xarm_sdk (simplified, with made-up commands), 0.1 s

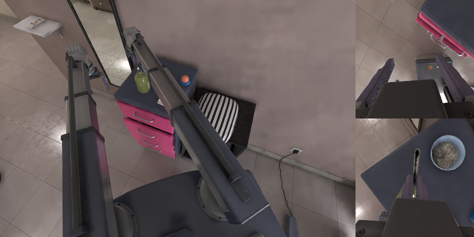R 880 -18 177, 35 6 -93, 17 -98 0, 6. L 734 210 161, 0 0 -100, 0 -100 0, 80. Camera 27 -20 846, 50 -16 -85, -30 -95 0
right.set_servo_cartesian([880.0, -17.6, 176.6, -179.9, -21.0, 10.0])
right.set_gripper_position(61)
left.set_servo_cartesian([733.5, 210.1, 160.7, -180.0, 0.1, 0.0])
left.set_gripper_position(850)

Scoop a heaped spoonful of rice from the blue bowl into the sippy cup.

right.set_servo_cartesian([875.4, -16.0, 185.7, -179.8, -26.1, 9.9])
right.set_gripper_position(1)
left.set_servo_cartesian([733.6, 210.1, 160.4, -180.0, 0.0, 0.0])
